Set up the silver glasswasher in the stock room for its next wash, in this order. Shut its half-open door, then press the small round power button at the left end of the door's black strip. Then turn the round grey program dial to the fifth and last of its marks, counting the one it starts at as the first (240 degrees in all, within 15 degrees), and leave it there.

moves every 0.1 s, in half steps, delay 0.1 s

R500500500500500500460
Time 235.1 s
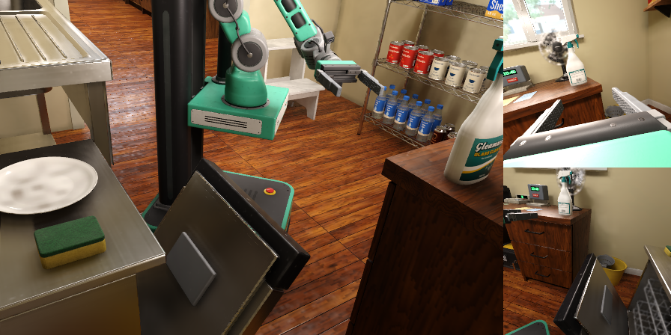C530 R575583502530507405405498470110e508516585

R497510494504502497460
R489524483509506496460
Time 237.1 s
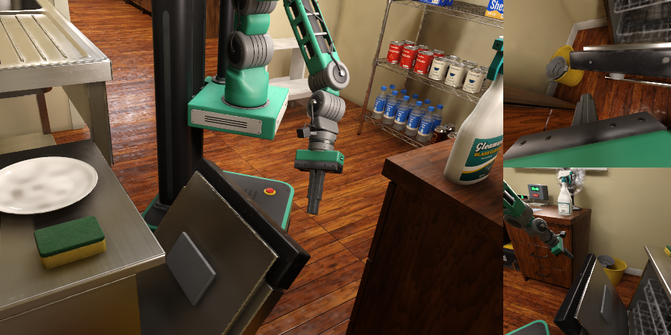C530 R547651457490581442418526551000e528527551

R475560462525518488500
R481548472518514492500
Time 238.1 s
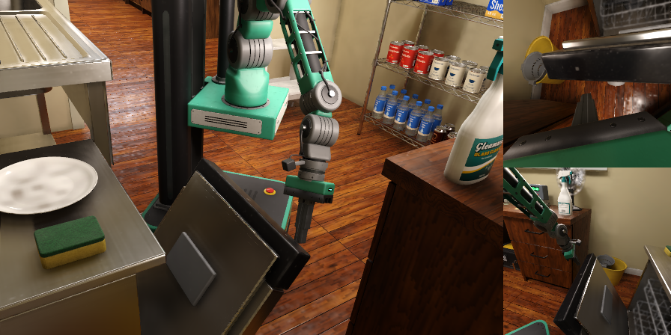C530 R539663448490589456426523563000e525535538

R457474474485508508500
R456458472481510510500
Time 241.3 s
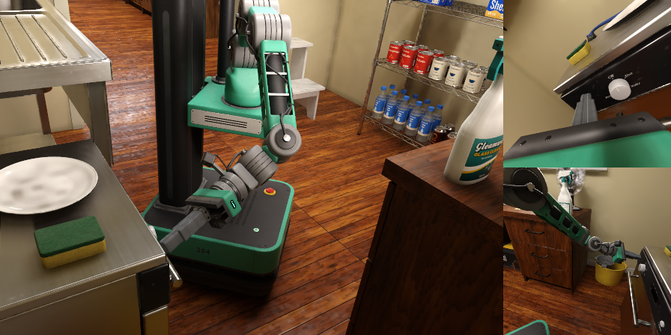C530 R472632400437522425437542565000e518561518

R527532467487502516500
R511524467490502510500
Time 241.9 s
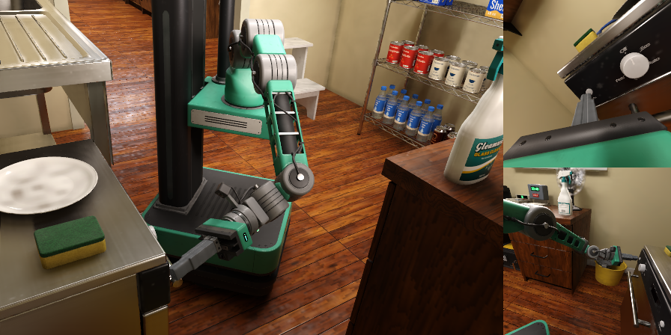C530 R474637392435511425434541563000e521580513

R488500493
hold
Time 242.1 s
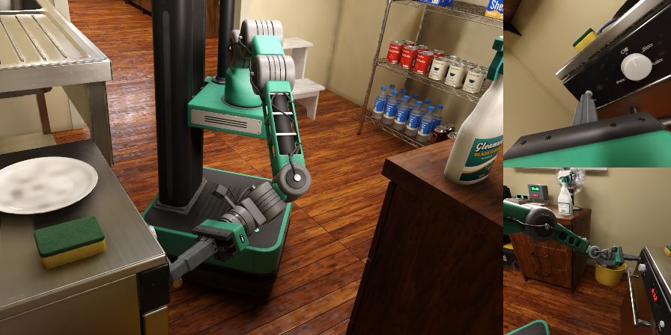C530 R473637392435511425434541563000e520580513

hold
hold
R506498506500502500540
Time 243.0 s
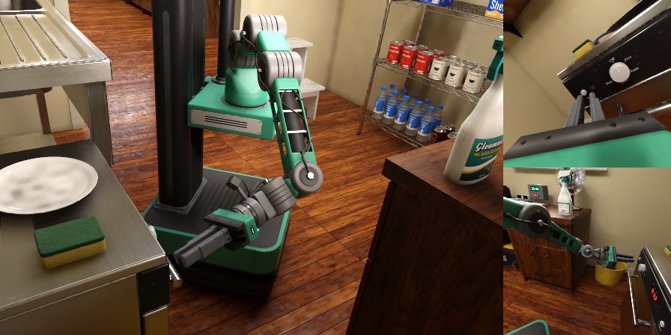C530 R476636404429509430436534569023e525577516

R477494558506510510535
R469492556506510510500
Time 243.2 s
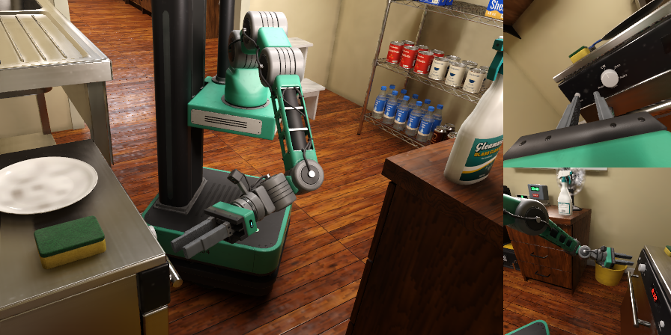C530 R474636410427508432437530572041e525575518

R462492552504510509500
R457494538504510509500
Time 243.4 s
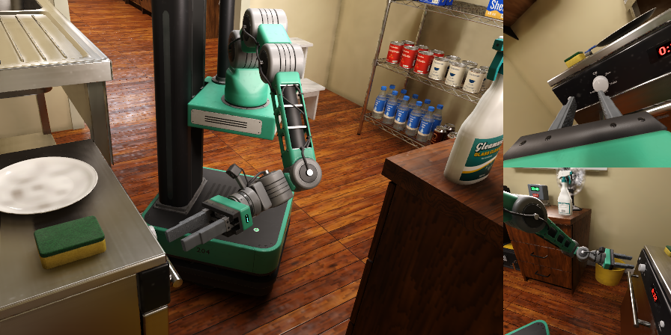C530 R471635416425506435438527574058e525573519

R455498521505510507500
R460498503505508507500
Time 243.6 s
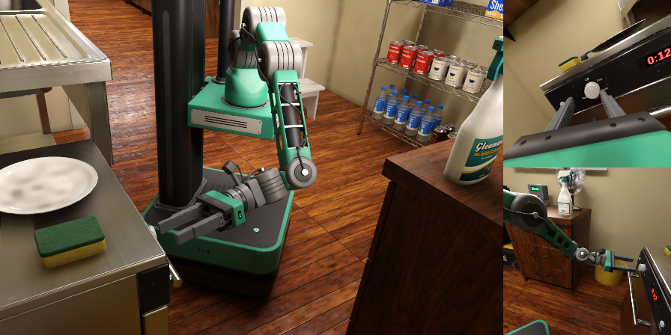C530 R466634418422505437440523576058e523573518

R468500492
R475500484501502503500
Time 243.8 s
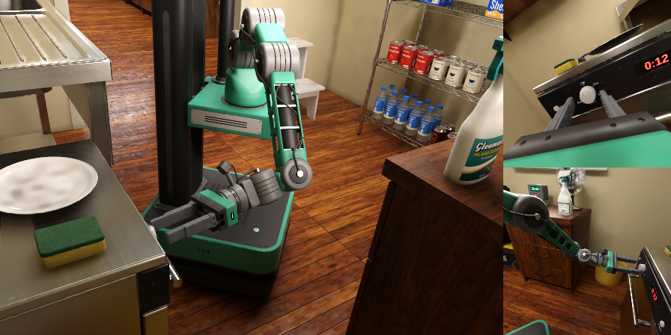C530 R463634417421505439441521578058e522574517

R477500483
R482500488
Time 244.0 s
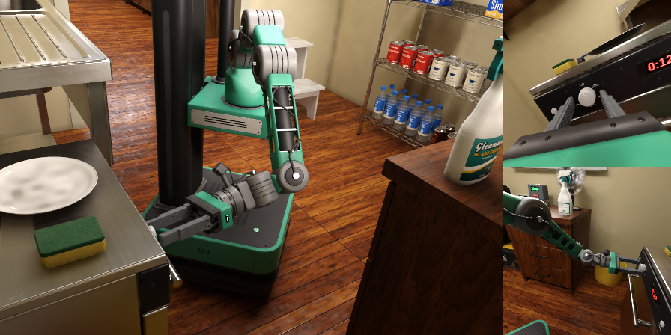C530 R460634416421504439441521578058e520575516

R487502491
hold
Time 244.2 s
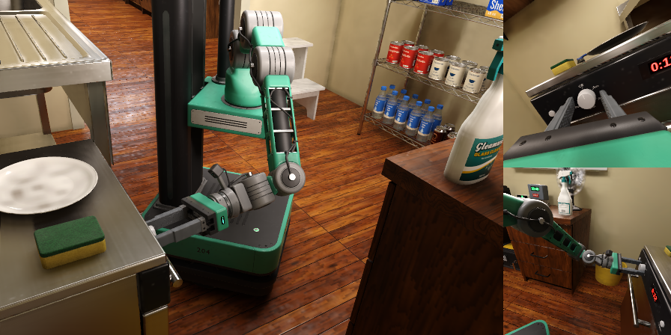C530 R459634415421504439441521578058e520576516

hold
hold
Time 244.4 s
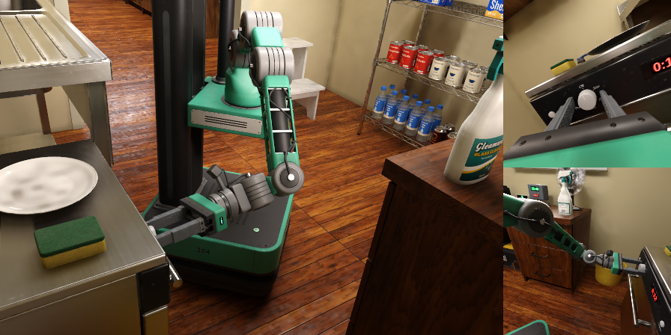C530 R459634414421504439441521578058e519576516

R500500500500500500477
hold
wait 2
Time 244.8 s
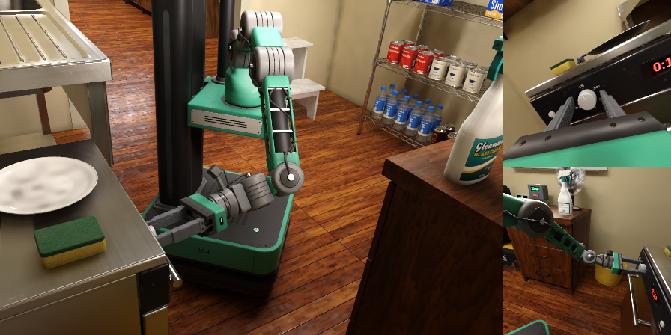C530 R459634414421504439441521578053e519576516

hold
hold
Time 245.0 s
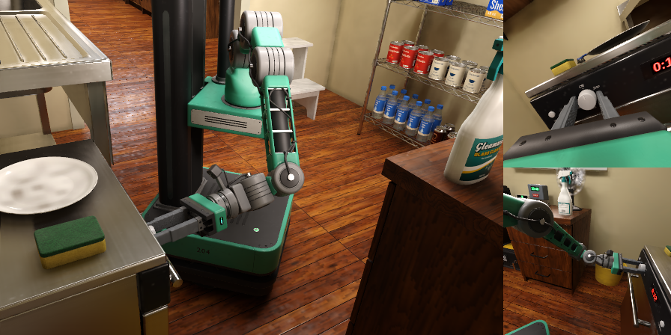C530 R459635414421504439441521578039e519576516

R500500500496500498500
R500500500481500485500
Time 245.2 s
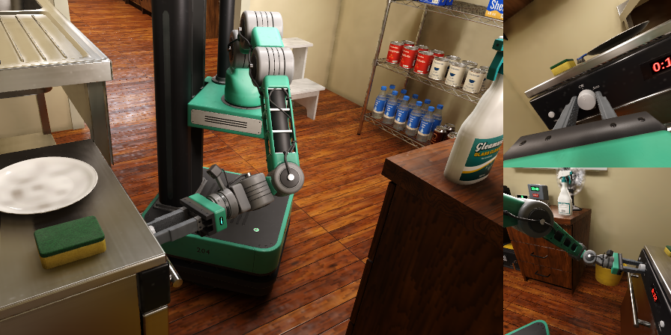C530 R459635414421504439441521578039e519576516

R500500500460502469500
R500500500437504452500
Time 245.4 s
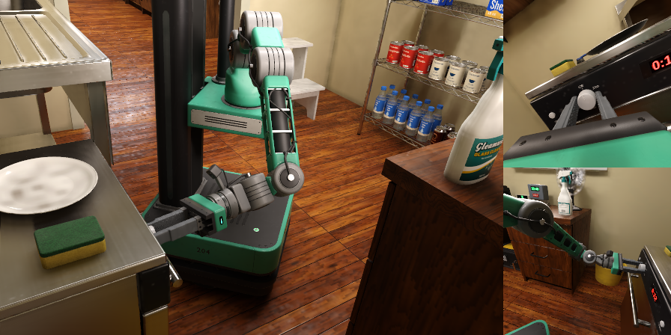C530 R459635414421504439443532576039e519576516

R500500500422504439500
R500500500412504432500
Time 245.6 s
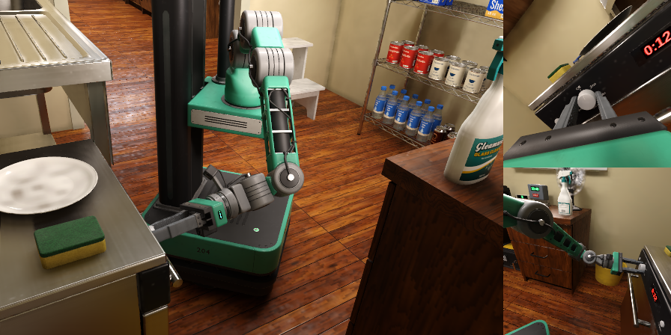C530 R459635414421503439453559565039e519577517

R500500500413506430500
R500500500413506430500
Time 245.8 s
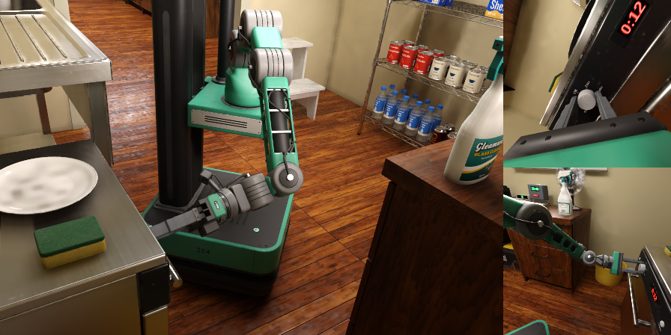C530 R459635414421503439471586542038e519578518

R500500500411504429500
R498500499411504429500
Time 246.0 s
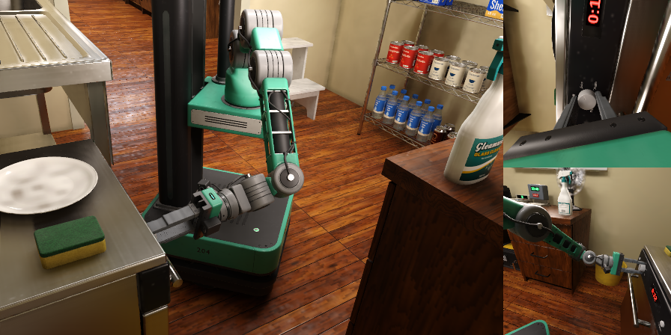C530 R459634415421504439495599513038e519579518

R498500499411504429500
R498500499411504429500
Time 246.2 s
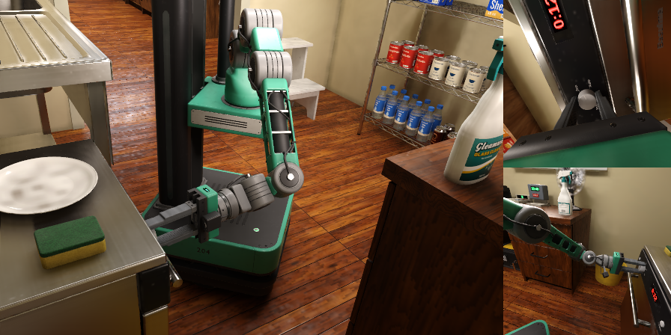C530 R459634415421503439519596480038e519580519

R498500499411504429500
R498500499411502429500
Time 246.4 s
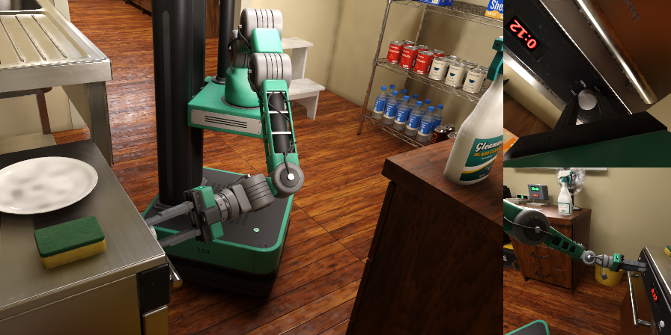C530 R459634415420502440539578451039e519582520

R499500497411502429500
R501500498411500429500
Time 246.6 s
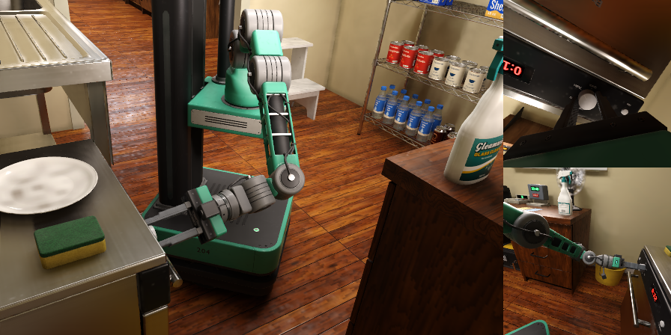C530 R459635415420502440554547430039e519584521

R501500498411500429500
R499500497410500431500
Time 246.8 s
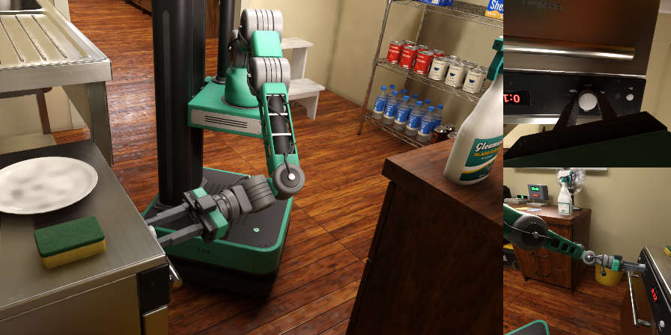C530 R459635415420503440560508420039e518585522

R498500499410500431500
R498498499410502431500e496500507
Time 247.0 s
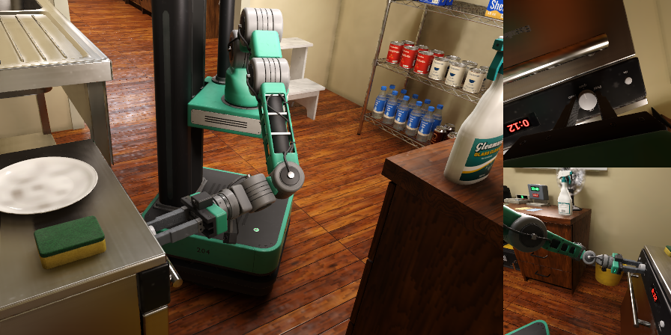C530 R459635415420504440557469423039e518585524

R498498499412504432500
R498498499422504439500
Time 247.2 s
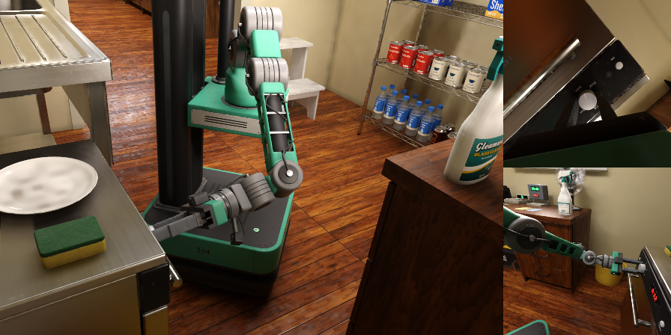C530 R459635414421504439544434439039e517585525

R498498499433504448500
R498500499452504463500
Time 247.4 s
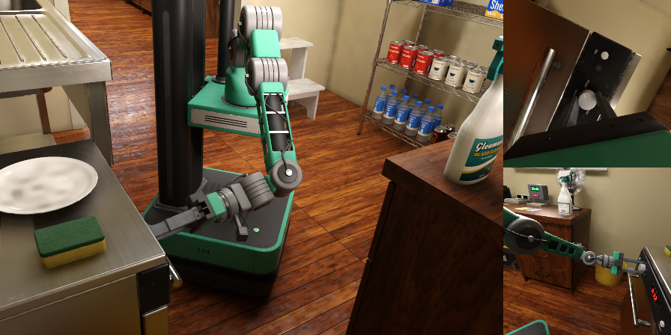C530 R459635414421504438527413459039e517586526

R500500500469504477500
R500500500486502488500
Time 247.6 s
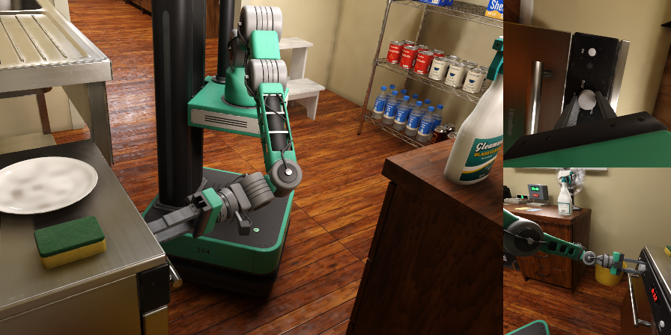C530 R459635414421504439516405473038e517587526

hold
hold
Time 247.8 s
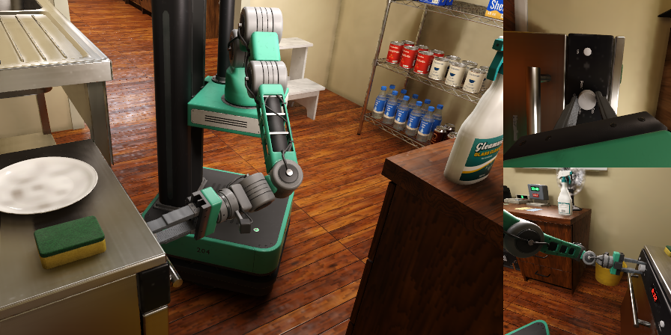C530 R459635414421504439514404476039e517587526

R500500500496500498515
hold
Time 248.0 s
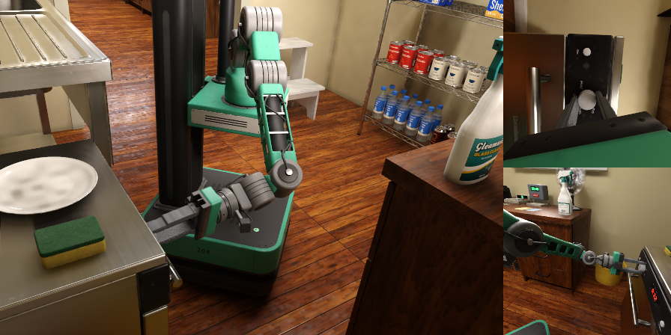C530 R459635414421504439514404476039e517587526

hold
hold
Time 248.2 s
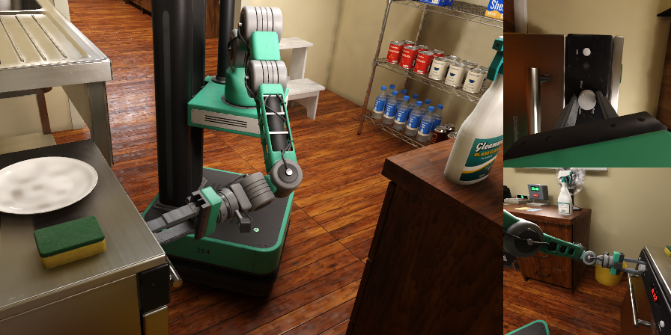C530 R459635414421504439513404477050e517587526

hold
hold
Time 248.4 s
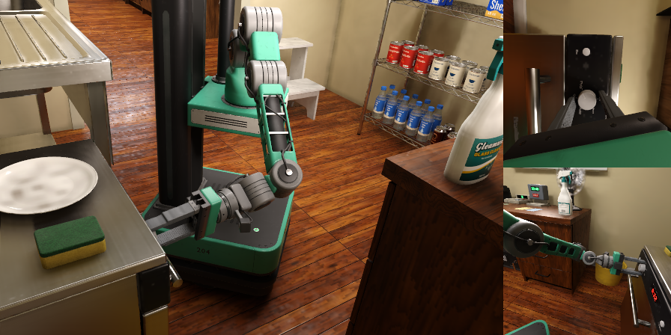C530 R459635414421504439513403477054e517587526

R501500503500500500526
R512498511
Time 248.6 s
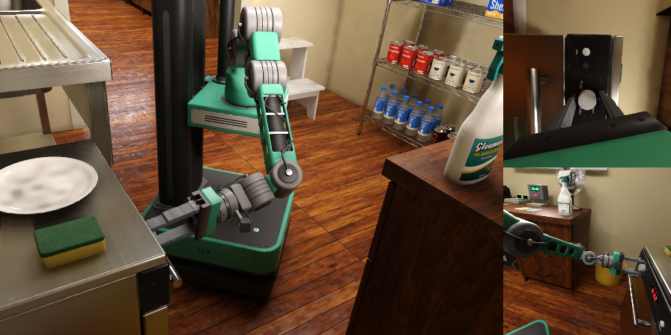C530 R459635415421504439513403477063e517587526

R527498522
R543496535
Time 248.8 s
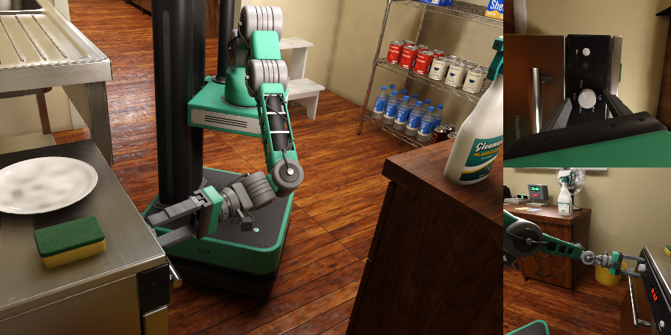C530 R461634417421504439513403477080e518586527

R554496543501498498500
R555492546504490493500
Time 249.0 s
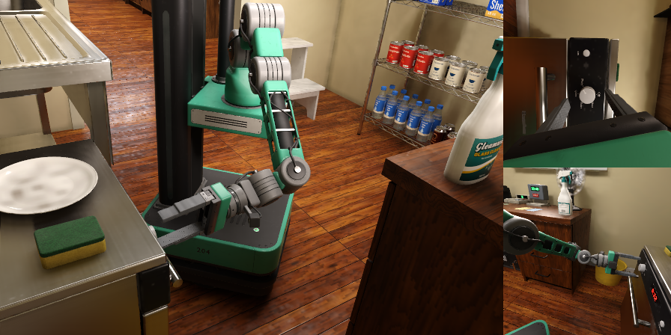C530 R467634421422504438513403477080e521584530

R550492546508482489500
R545492543508478489500
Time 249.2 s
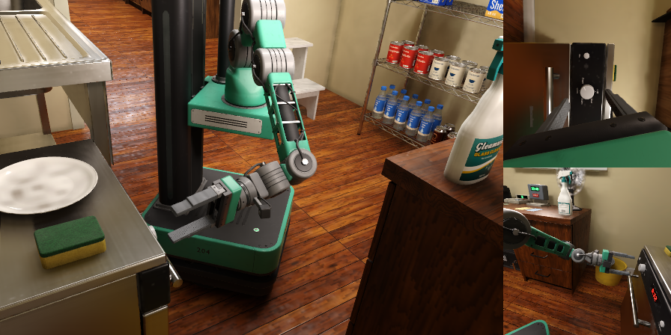C530 R472633426426509434510404475080e521576536

R542494541508480489500
R534496534506484489500
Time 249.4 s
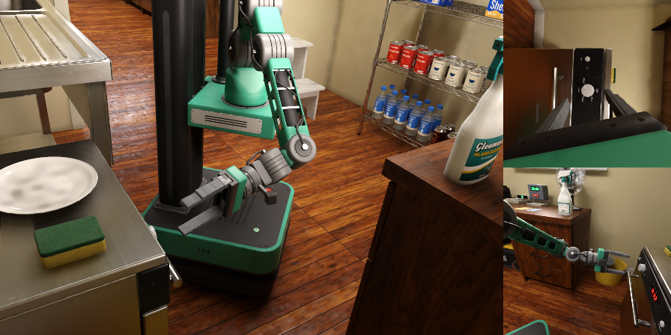C530 R476633430431513429509404474080e520570543

R525496525505488491500
R514500512
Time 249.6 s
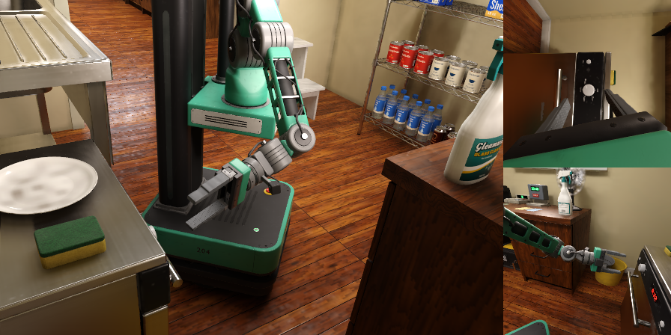C530 R479632433435517426507404472080e520564546

R504498505
hold
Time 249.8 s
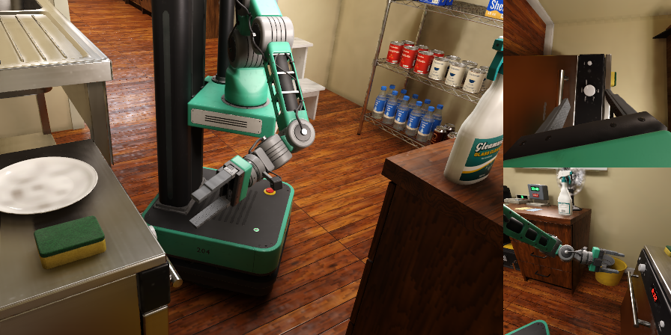C530 R480632433436517425507404472080e520563546

hold
hold
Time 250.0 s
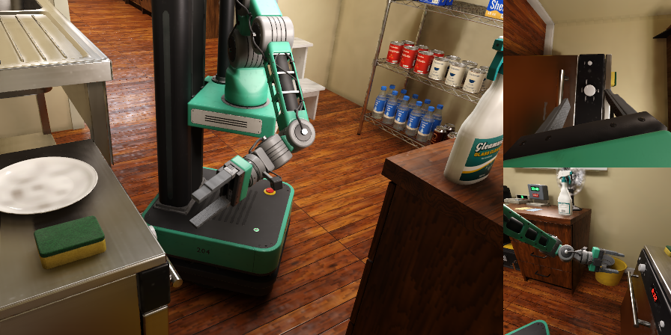C530 R480632433436517425507404472080e520563546

hold
hold
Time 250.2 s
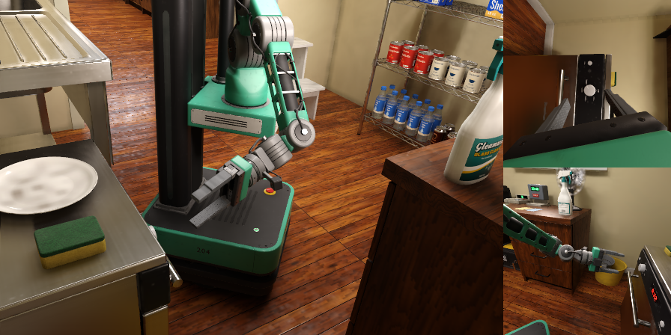C530 R480632433436517425507404472080e520563546

hold
hold
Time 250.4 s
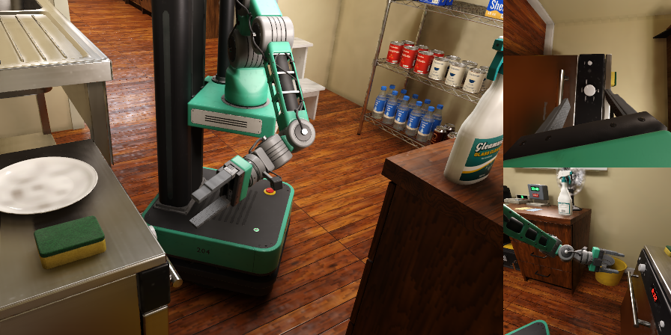C530 R480632433436517425507404472080e520563546

hold
hold
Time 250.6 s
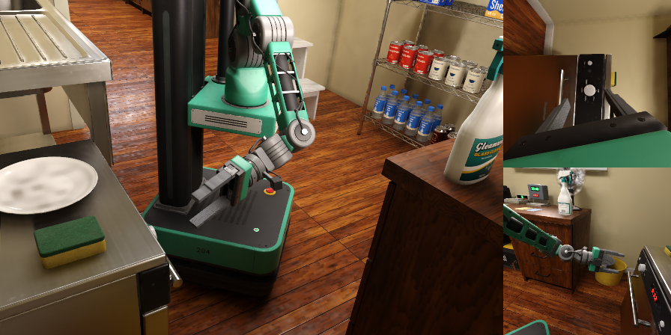C530 R480632433436517425507404472080e520563546

done
